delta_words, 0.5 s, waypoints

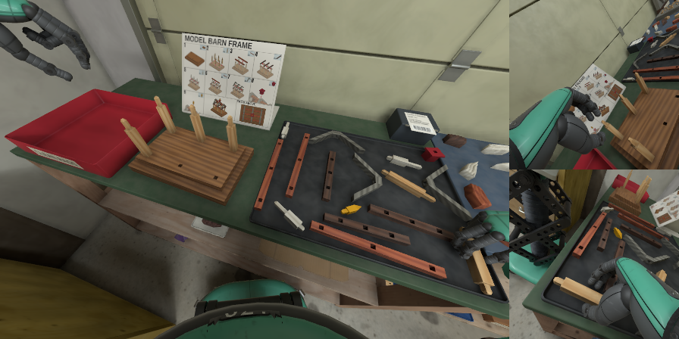R 510 418 87, -9 97 -24, -93 0 36, 33, tips 15 22 125, 24 70 125, 6 71 126, -10 40 66, -21 39 59. L -358 141 367, 28 94 20, -77 34 -54, 27, tips 15 -26 125, 24 -68 125, 6 -68 126, -10 -40 66, -21 -39 60. Base. Camera 443, 1 78 62, 100 -1 0

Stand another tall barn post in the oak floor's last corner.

R right 0 close 32t502519499i497489501m498487499r500500499l499500500 L right 0 open 1t500500500i500499501m500499500l500500500 B500500500
